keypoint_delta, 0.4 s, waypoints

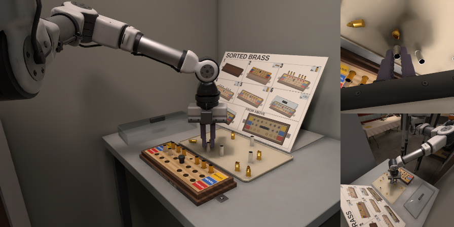R 95 338 711, 0 100 0, 98 0 -21, 14. Base. Camera 374, -2 32 95, 100 6 0

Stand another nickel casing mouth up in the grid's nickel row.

R499488499507500498493500501 B500500500
